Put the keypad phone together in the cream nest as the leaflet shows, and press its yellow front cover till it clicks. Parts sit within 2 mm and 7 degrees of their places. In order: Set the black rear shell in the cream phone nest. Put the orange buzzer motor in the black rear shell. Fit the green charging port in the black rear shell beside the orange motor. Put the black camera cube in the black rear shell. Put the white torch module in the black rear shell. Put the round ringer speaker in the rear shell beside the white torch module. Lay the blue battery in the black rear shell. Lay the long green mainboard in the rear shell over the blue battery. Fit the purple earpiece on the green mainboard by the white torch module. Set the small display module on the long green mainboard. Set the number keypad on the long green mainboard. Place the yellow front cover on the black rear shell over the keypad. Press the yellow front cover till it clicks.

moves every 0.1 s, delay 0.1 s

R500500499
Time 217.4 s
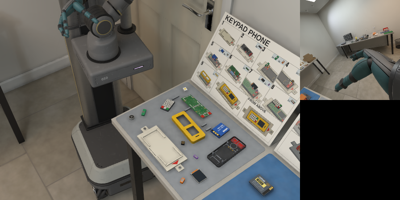C545 R443651477554538424418503443081t513490603i518589604m503590605e491661581

B500499502
B501495506
B501490512
B502484519
R498500498 B502479526
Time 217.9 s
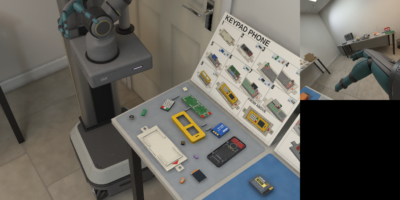C545 R443651475556538426420502440081t513490603i518589604m503590605e487661581

B503475532
B504470537
B505465543
B506461549
B507457554
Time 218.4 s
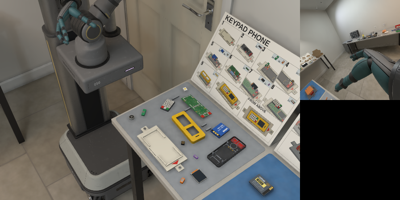C545 R443651468566538435429502429081t513490603i518589604m503590605e472661578

B507453559
B508449564
B509446568
B510442572
B510440576
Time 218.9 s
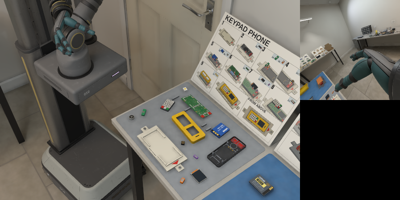C545 R446651457578538450446502416081t513490603i518589604m503590605e453661572

B510437579
B511435581
B512433583
B513432585
B513432587
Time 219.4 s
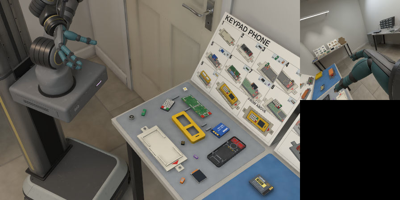C545 R452651443589538475473502404081t513490603i518589604m503590605e425661556

B513431588
B512430588
B512430588
B512431587
B513432586
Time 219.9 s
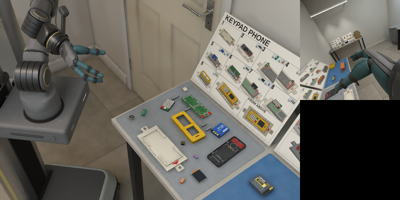C545 R465651430592538508508502400081t513490603i518589604m503590605e399661523

B512433584
B512435582
B511437580
B511439577
B510441573
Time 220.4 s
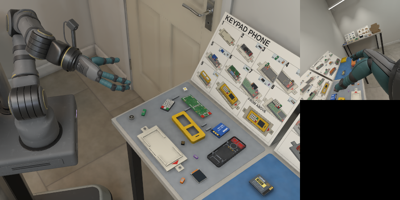C545 R479651423586538535537502407081t513490603i518589604m503590605e388661493

B509444570
B508448566
R501500500 B508452561
B507455556
B506459551
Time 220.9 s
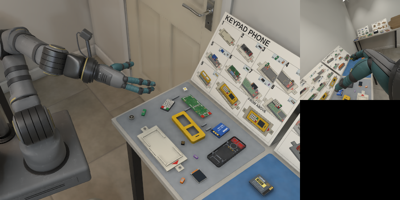C545 R491651421575538554558502418081t513490603i518589604m503590605e387661467

B505464545
B504469540
B504473534
B503477528
B502482521
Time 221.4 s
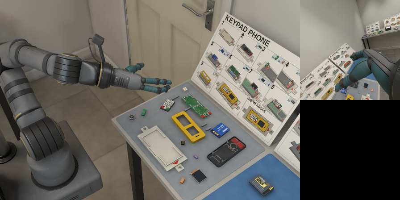C545 R499651420567538564569503427081t513490603i518589604m503590605e389661452

B501488515
B501494509
hold
hold
hold
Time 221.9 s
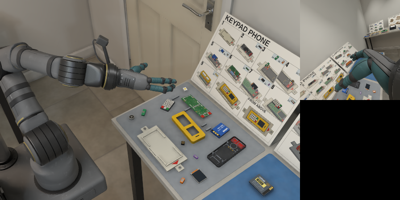C545 R500651421565538566571503429081t513490603i518589604m503590605e389661449

hold
hold
Rm500497500
Ri498500500m500480498
Ri496500500m501457483
Ri496500500m502454463
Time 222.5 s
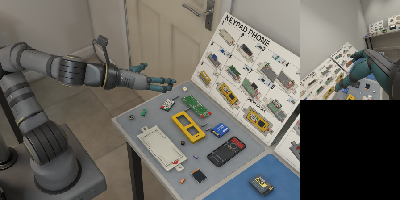C545 R500651421565538566571502429080t513490603i517589604m503576604e389661449

Ri497500500m501471463
Rm501489477
hold
Rm500499495
Rm500500497
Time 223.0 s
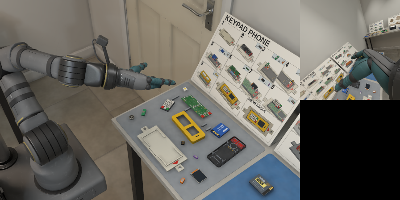C545 R500651421565538566571502429061t513490603i513589604m505537565e389661449

R502501499
R502503496502501502500
R503506492504503505500e500494495
R505510487507506508500e500490491
R506515481509509511500e501486487
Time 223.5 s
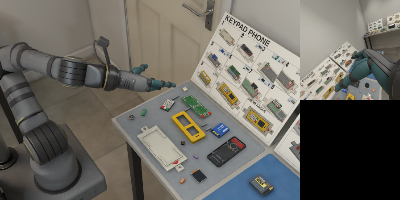C545 R500652420565538566569506428061t513489603i513589604m505537563e389660449

R508520475511512514500e502483484
R509525469513515516500e504479480
R510529464514518518500e506477476
R510533459514521520500e509474472
R510537455513524520500e512473469
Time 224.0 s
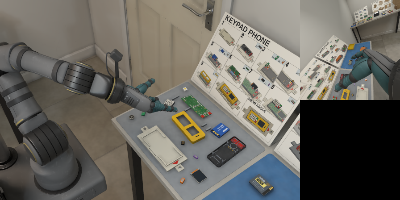C545 R503661409569540560552531420061t513489603i513589604m505537563e390653442

R510540454512525520500e514472465
R509541462509521520500e512473458
R506540477505513519500e508477453
R504540491501504518500e505481450
R504541501497498517500e507484449
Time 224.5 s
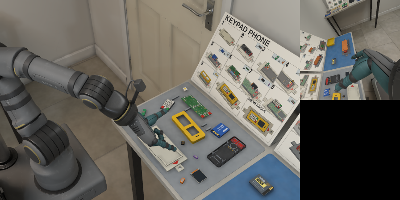C545 R506677394570552548519552417061t513489603i513589604m505537563e394643427

R506543505494495517500e512486450
R508544508490494517500e519487454
R510545510487493516500e526488459
R512543512484492514500e531490465
R514542514482490512500e536491472
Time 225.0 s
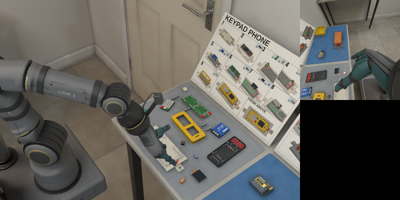C545 R508696396551573545513545412061t513489603i513589604m505537563e402636405

R516538516480489509500e538493480
R518534518478488506500e539494488
R520529521477486502500e538496496
R521524524477485499500e536497502
R521519527477484497500e532499508
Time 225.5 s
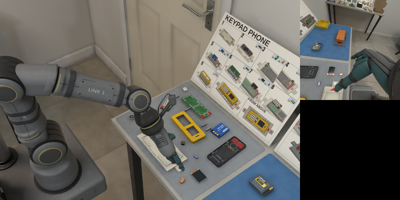C545 R514710403539588529525520405061t513489603i513589604m505537563e417634400

R520514530478484495500e528500513
R519510532480483493500e524501516
R518506533482483492500e519501518
R516504533484484491500
R514501532487485491500
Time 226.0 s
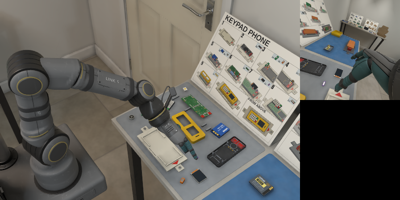C545 R521714413541590514544494411061t513489603i513589604m505537563e425634404

R511500531489486492500
R509499527491488493500
R507498522493490494500
R505498517495492496500
R503499511497495497500
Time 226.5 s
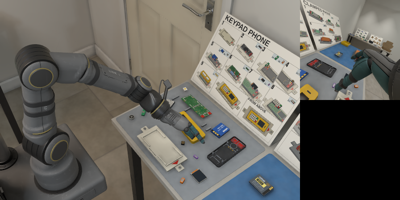C545 R525714424548587509557477421061t513489603i513589604m505537563e429634411

hold
R501500502
hold
hold
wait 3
R508505500500500503500t500505501i500495501
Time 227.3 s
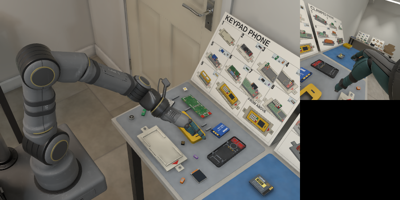C545 R526714426549587509559474424061t513489603i513589604m505537563e429635412

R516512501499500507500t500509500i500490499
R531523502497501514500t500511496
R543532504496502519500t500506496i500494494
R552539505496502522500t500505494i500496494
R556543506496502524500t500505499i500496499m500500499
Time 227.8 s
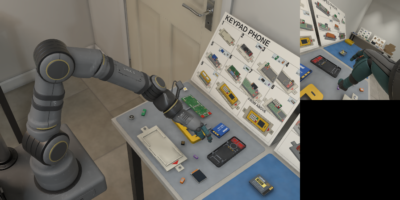C545 R535721426536593505561481423043t513501601i513577601m505537563e437637420

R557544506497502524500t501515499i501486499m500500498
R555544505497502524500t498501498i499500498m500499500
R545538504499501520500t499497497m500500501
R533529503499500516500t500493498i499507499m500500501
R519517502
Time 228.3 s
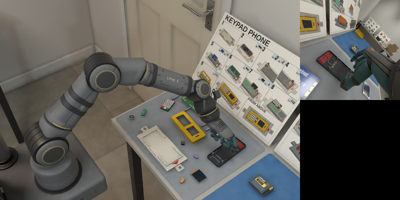C545 R556738428504600500563498422038t512505597i512574598m505537563e466659429

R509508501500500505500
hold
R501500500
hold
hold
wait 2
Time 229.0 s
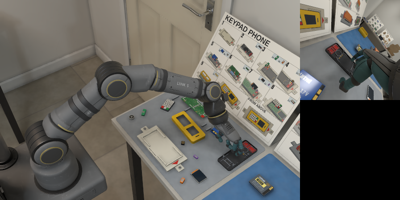C545 R558740428499600500563500422040t513503597i512575598m505537563e469663429

hold
R504493498
R508488496500501500500
R516491493500502500500
R521499491500503500500
R521506492500503500500
R517510493
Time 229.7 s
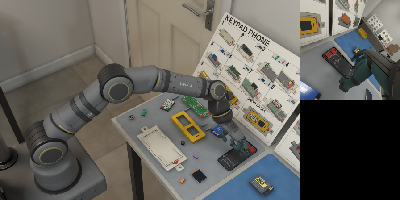C545 R563738426499600500561500421040t513503597i512575598m505537563e473668427

R510508496500502499500
hold
hold
hold
hold
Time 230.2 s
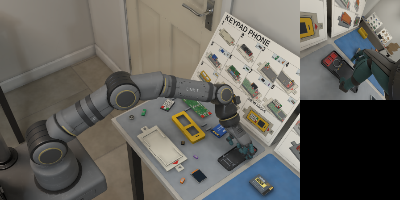C545 R566741425500600500559500419040t513503597i512575598m505537563e475671427

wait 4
R500503500
R500507499
R500510499
R500510499
R500509500
R500508500
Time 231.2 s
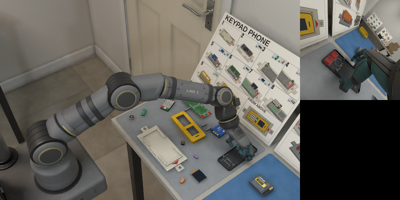C545 R566744425500600500559500419040t513503597i512575598m505537563e475672428

hold
hold
hold
hold
R500501500t499505495i500495494
R500502500
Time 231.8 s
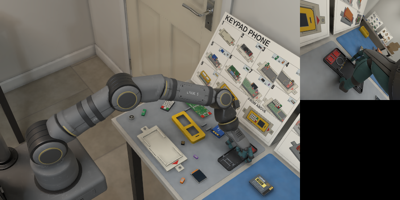C545 R566745425500600500559500419038t513505596i512573597m505537563e476673428

R500502500t500505495i500496495
Rt500503500i500499501
Rt501503502i501496501m500500498
Rt500505501i501493498m500500497
Rt500506499i501493497
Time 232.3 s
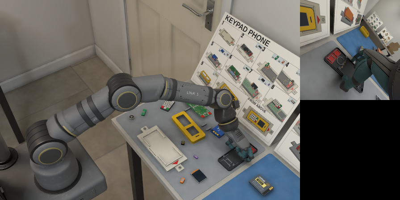C545 R566746425500600500559500419033t513508593i513571594m505537562e476673428

Rt500507498i501492497m500500497
R500498500t500508498
R500494500t500509499i501491498m500500498
R498488500500501500500t500510499m500500498
R495482500500503500500t500511499i501490498
R488477501500508500500
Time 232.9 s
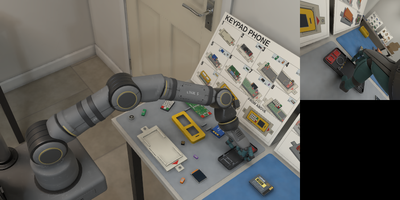C545 R566744425500600500559500419033t513507593i513570592m505537557e475672428

R478475503500516500500t501512498i502488497m500500499
R458477506500531500500
R438482508501545499500t501514498i502487497m500501498
R424488510500555499500e477477513
R416493510500560499500t500515497i501486496
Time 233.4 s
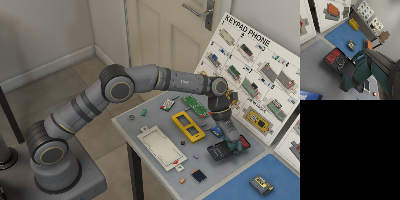C545 R552736427501600501528501404034t513508593i513570592m505537555e468663432

R414497510499562500500
R414499510499562500500t501516497i502484496m500500499
R414504510499562500500
R418508510499560500500
R431511509499550501500t500517496i502484495m500500499
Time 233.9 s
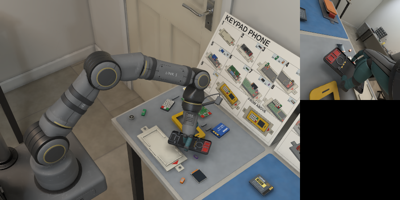C545 R519735431504600499448501414034t514508593i513570592m505538554e460655433

R448512507499538501500
R468509504499524501500
hold
hold
hold
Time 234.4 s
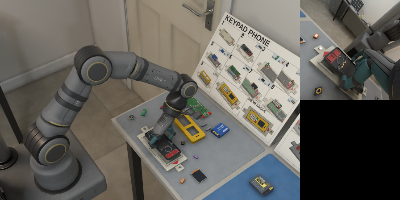C545 R502739433503600497418501443033t514508593i513571592m505538553e457652433

hold
R500500500
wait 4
R500505500502499500500
R501510501503497500500
R501512501
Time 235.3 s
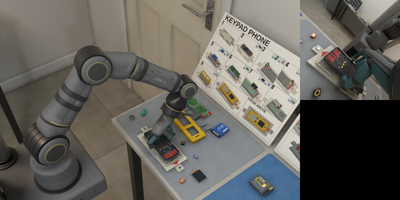C545 R502739433502600497417500444033t514508593i513571592m505538553e457652433

R501510501
R500507500
R500505500
R500504500t499516496
R501503500
